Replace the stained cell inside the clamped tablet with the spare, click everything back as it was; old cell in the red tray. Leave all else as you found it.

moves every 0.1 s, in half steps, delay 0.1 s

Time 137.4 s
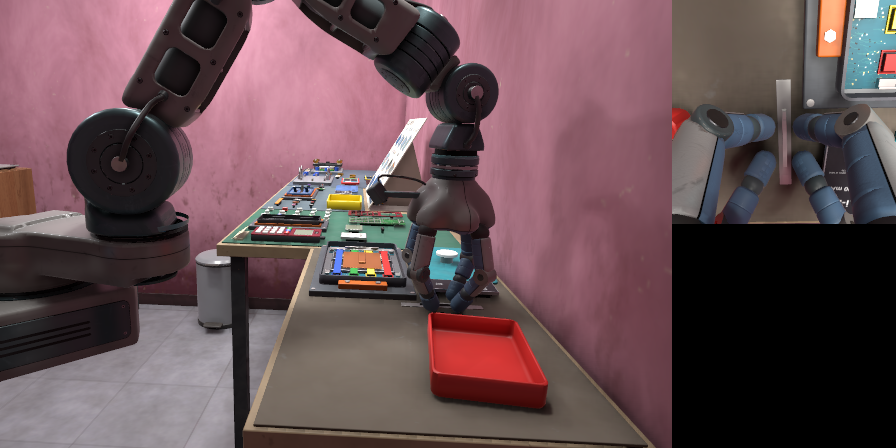C512 R539557397500600500575500566029t500476658i524500658m500524658r476500657e477456388

R498450501
R493434514
R485436532t500503500i496500500m500496500r503500500
R474460559t500505498i492500497m500492497r507500497
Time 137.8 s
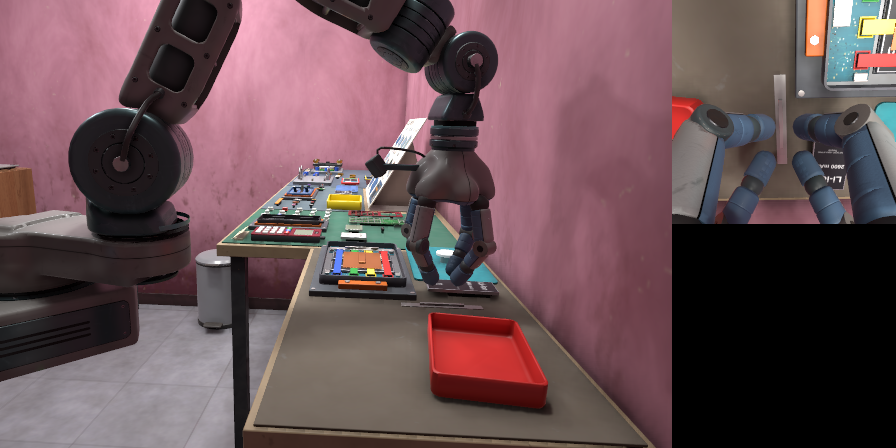C512 R538546399500600500575500566029t500476658i524500658m500524658r476500657e473454388

R464484581t500503500i497500500m500497500r503500500e474490525
R458498595500498500500t500506497i490500495m500490495r509500496e478492530
R456500599t500499501i501500501m500502501r498500501
R454500603r498500501
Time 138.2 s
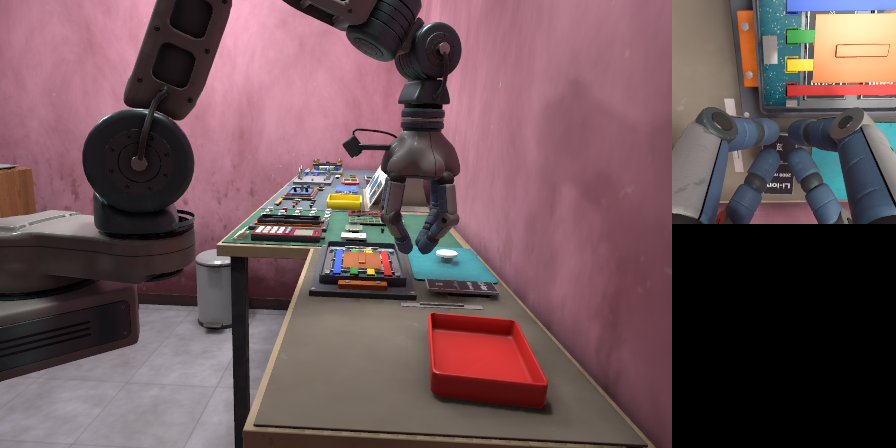C512 R530543417500600500575500566015t500482656i516500655m500516655r483500655e467451393

R454500603
R454500600i503500501
R456502599r499500501
R461514586500498500500
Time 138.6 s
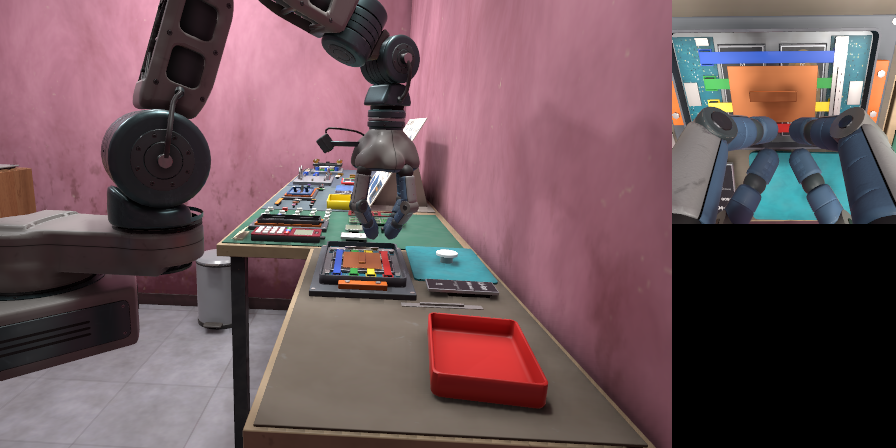C512 R520543438500600500575500566022t500479658i520500657m500520657r480500657e463450402

R468526567
R483538538
R495542515
R498532501
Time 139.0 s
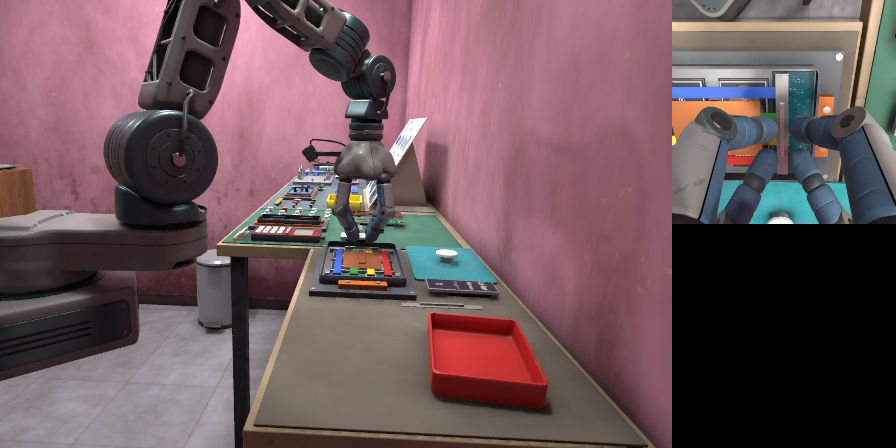C512 R514548450500600499574500567022t500479658i521500657m500520657r479500657e463451411

R499518498
R499508498
R502506499
hold
Rt500504500i495500500m500496500r505500500
hold
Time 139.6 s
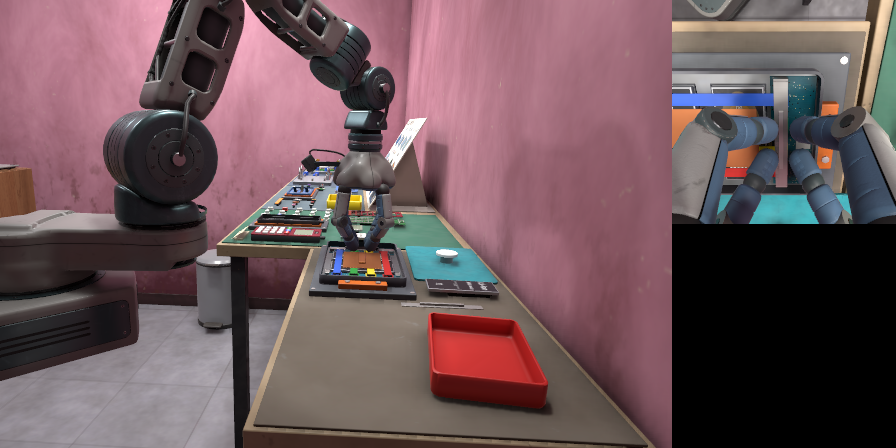C512 R514552451500600500574500567022t500480657i521500657m500520657r479500657e465451412

R500508500t500505500i495500500m500495500
Rt500505500i495500500m500495500r505500500
Rt500504500m500495500r505500500
Rt500502499i497500499m500498499r503500499
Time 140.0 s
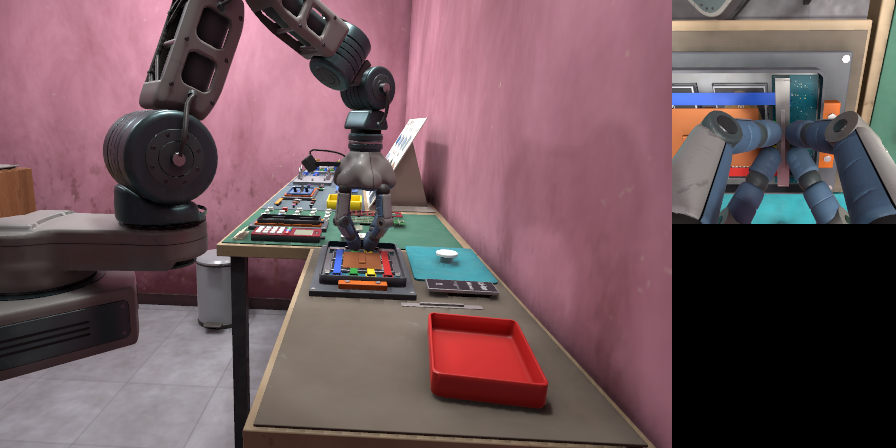C512 R514552450500600499574500567012t500484657i515500657m500515657r483500657e465451412

Rt500508496i488500494m500489494r512500494
Rt500514492i480500488m500480488r520500488
R501502504t500518490i474500483m500474484r526500484
R501494504t500519489i472500482m500472482r528500482
R501486502t500518489i473500482r527500482
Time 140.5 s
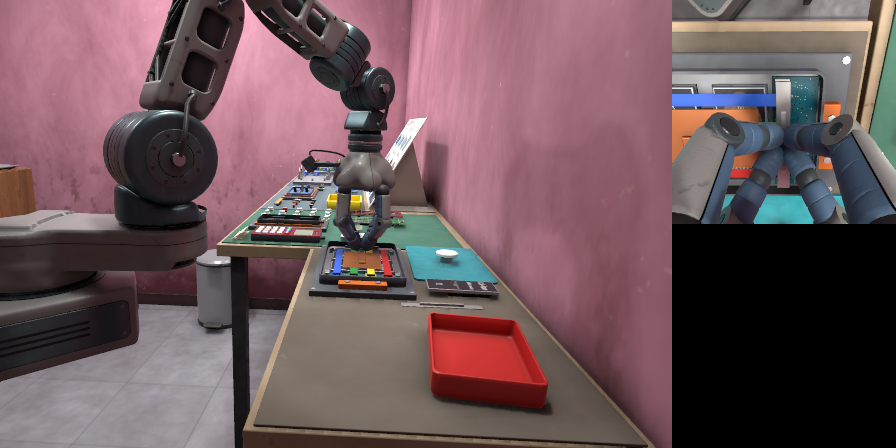C512 R514553450500600499574500567006t500487656i512500657m500512656r487500656e465451412

R501480502
R500480500
R500480500
R500484500
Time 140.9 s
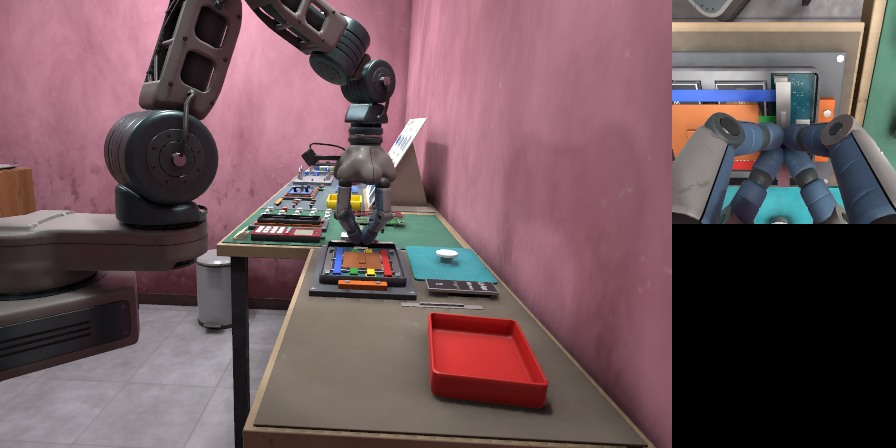C512 R514550451500600500574500567006t500487656i511500657m500512656r487500656e463451411

R500492500
hold
hold
R513484502
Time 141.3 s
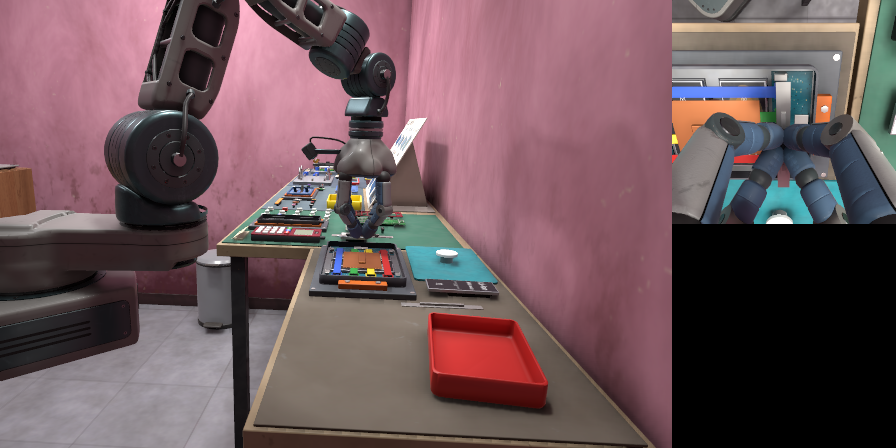C512 R514547451500600500574500567006t500487656i511500657m500512656r487500656e463450410

R531470508
R560478517
R588494525
R603502527
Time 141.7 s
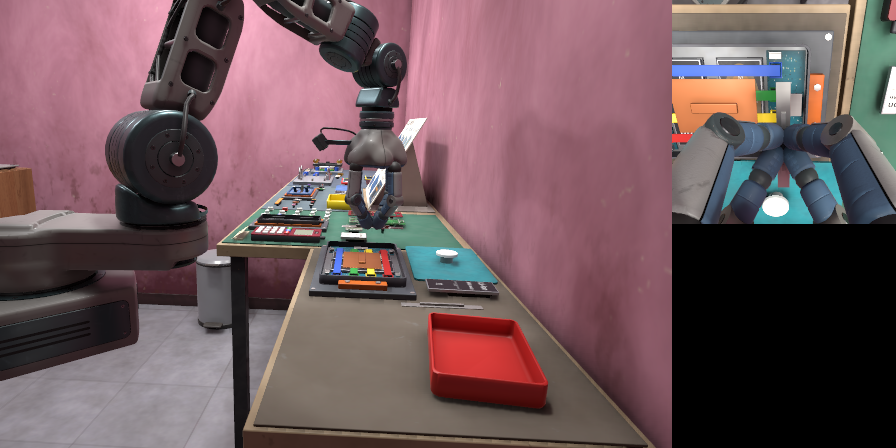C512 R520543452500600500574500567006t500487656i511500657m500512656r487500656e466452413

R604502529
R601502529
R592508527502502499500
R564530519
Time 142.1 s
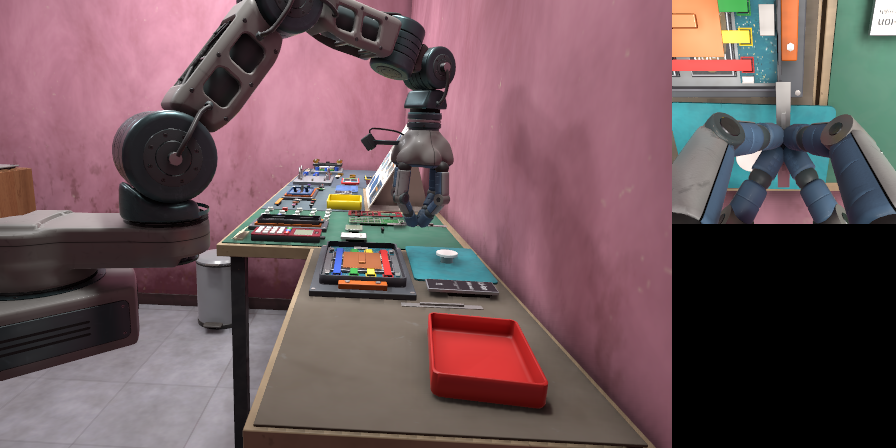C512 R542543459499600500574501567006t500487656i511500657m500512656r487500656e482463423

R535550510
R514554504
R504548502
R500530500
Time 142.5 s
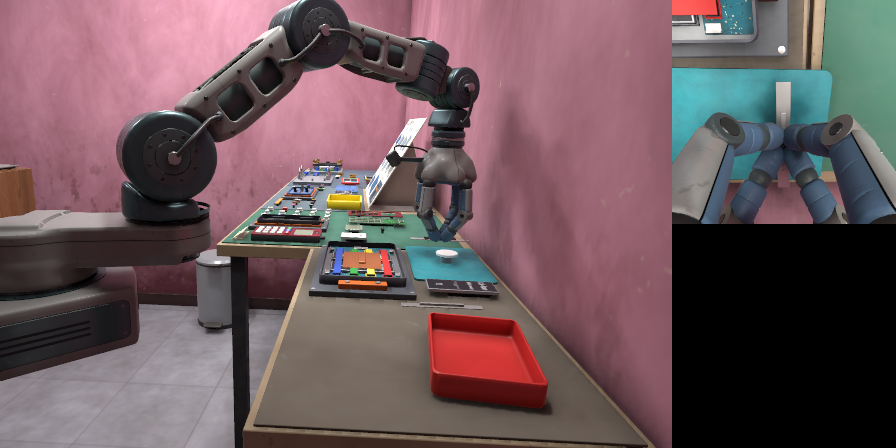C512 R552552461499600500575500566006t500487656i511500657m500512656r487500656e490471427

R499514498
R500504500
Rt500518490i474500483r526500483
Rt500511493i482500488m500482488r518500488
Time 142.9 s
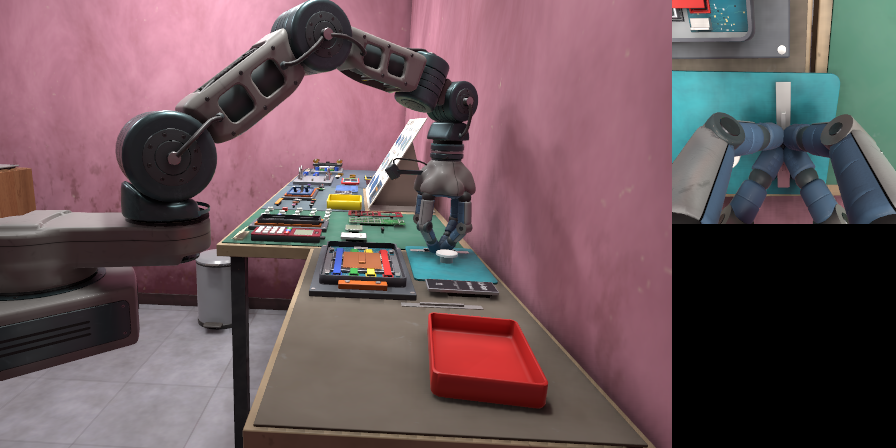C512 R552556461500600500575500566006t500487656i511500657m500512656r487500656e491472427

Rt500499499i499500497m500499497r502500497
Rt500490501i511500501m500511501r490500501
Rt500488502i513500502m500513502r488500502
Rt500489502i513500502m500513502r488500502
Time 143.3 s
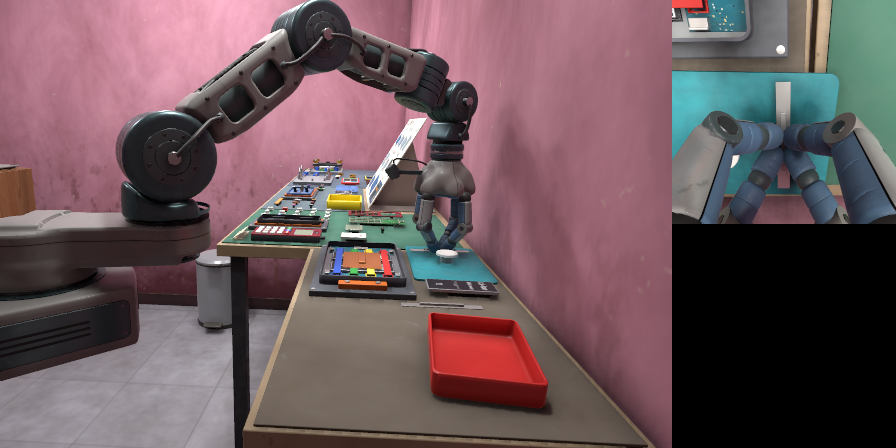C512 R552556461500600500575500566007t500486656i512500656m500512655r487500655e491472427

Rt500496501i506500501m500506501r495500501
Rt500500499i501500500m500501500
Rt500501500
Rt500501500
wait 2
R500476500
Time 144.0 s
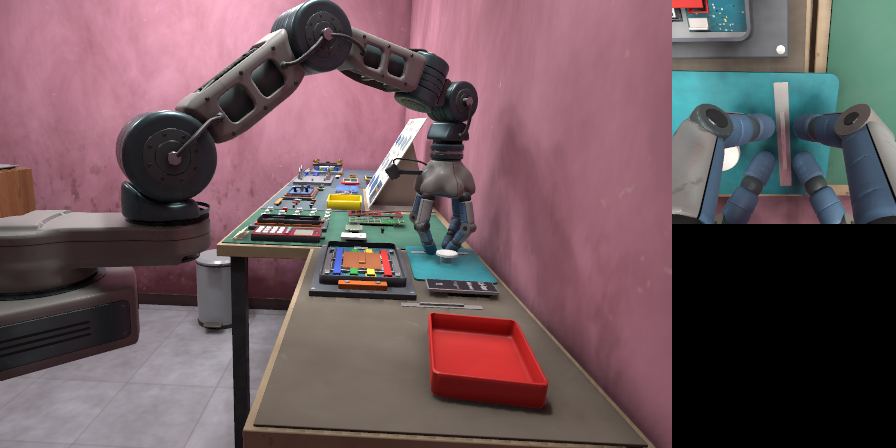C512 R552556461500600500575500566029t500476658i524500657m500524657r475500658e491472427

R496452498
R484438490e482476482
R468440478t500494500i506500500m500506500r495500500
R445462458t500482500i518500500m500518500r483500500
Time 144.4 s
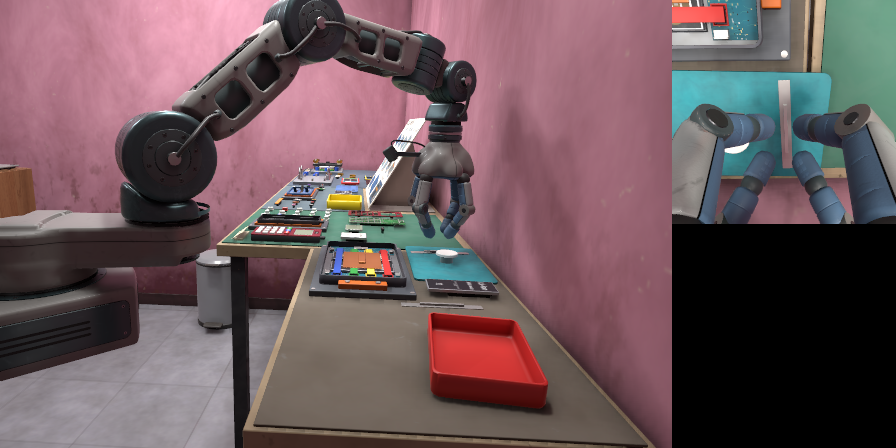C512 R549546460500600500575500567029t500476658i524500657m500524657r475500658e488469426

R425486446t500473500i527500500m500527500r473500500
R414498440
R411500437
R410500435
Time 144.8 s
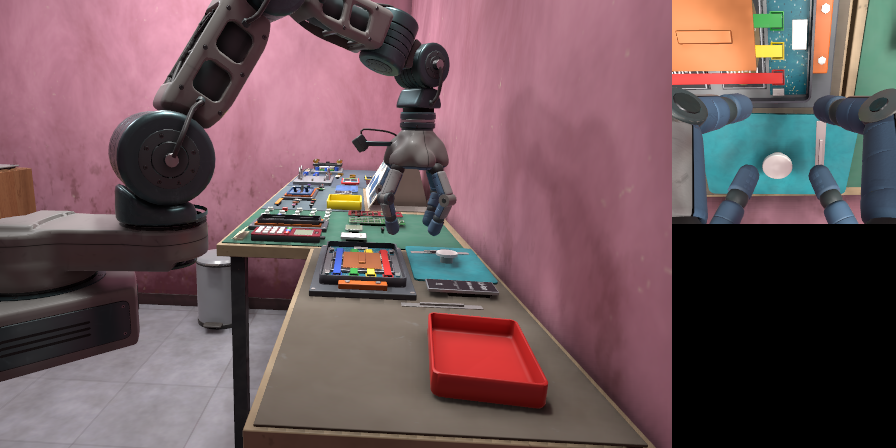C512 R533543448501600501575499566081t500449658i549500658m500549658r451500658e476457415

R411502437
R423514445498498501500
R439528457
R465540478
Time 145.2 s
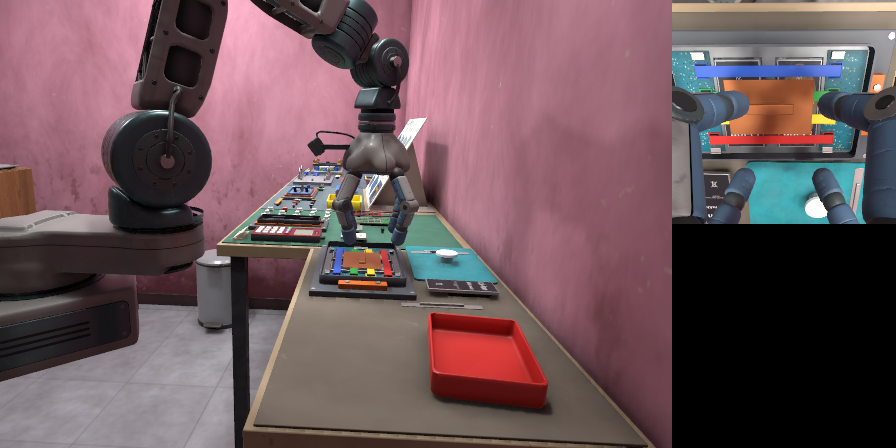C512 R516545436501600500574499567085t500448658i552500658m500552657r448500658e461449402

R487542490
R499532498
R500516500
R501506502
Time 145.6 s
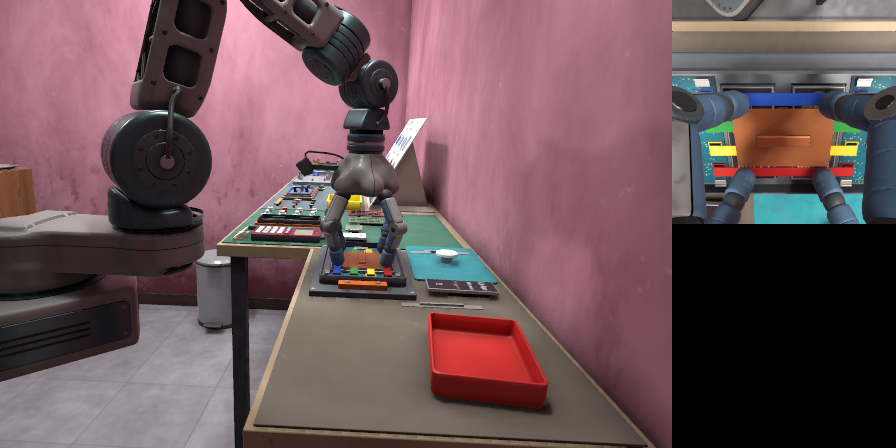C512 R513552434500600500574500567085t500448658i552500658m500552657r448500658e460449401

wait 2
Rt500505500i495500500m500495500r505500500
hold
Rt500505500m500495500
Rt500505500i495500500m500495500r505500500
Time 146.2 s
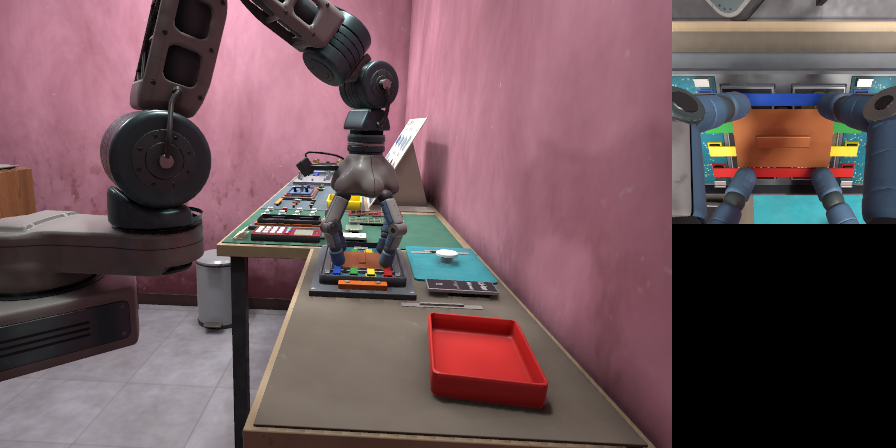C512 R513552434500600500574500567081t500450658i550500658m500549658r450500658e461449402

Rt500505500i495500500m500495500r505500500
Rt500505500i495500500m500499500r505500500
Rt500505500i495500500r501500500
Rt500501500i499500500
R500506500t500507498i490500498m500490498r511500498
Rt500513497i481500495m500480495r520500495
R500504500t500518494i473500491m500472491r528500491
R500498500
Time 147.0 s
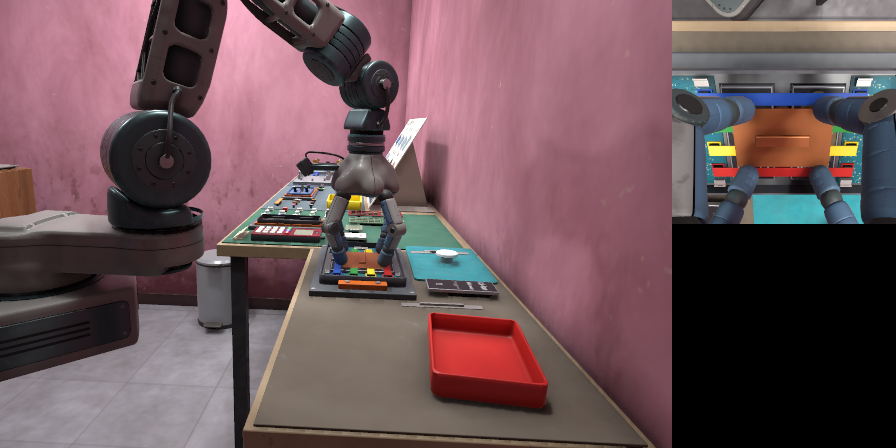C512 R513552434500600500574500567074t500454658i546500658m500547658r453500658e461449402

R500492500
R500486500
R500482500
R500480500
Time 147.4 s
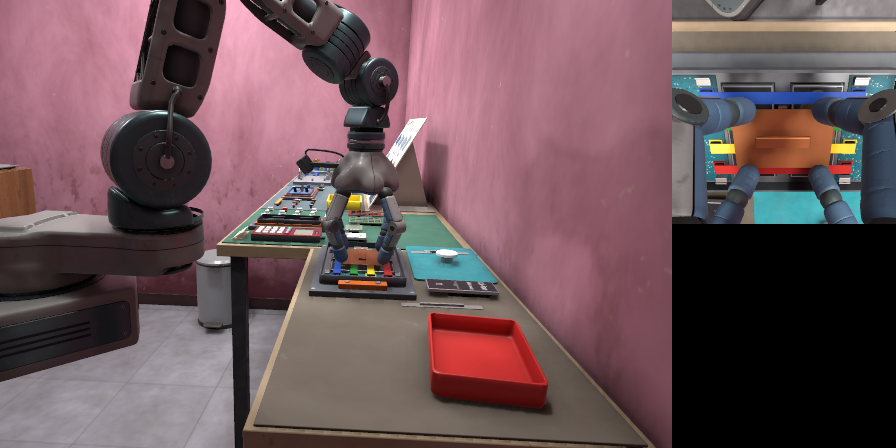C512 R513551434500600500574500567073t500455657i545500657m500547658r454500658e460449401

R500480500
R500488500
hold
hold
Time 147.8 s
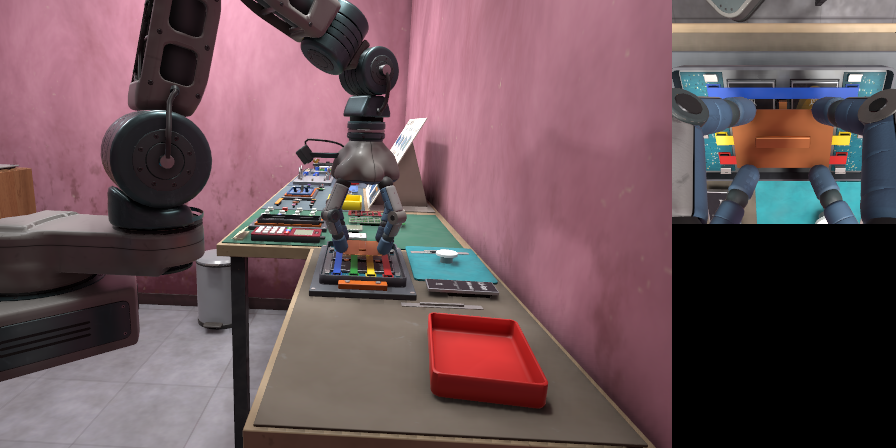C512 R513547434500600500574500567073t500455657i545500657m500547658r454500658e458449400

R500482487
R498468470
R496476437e481494456
R495492412e480496446
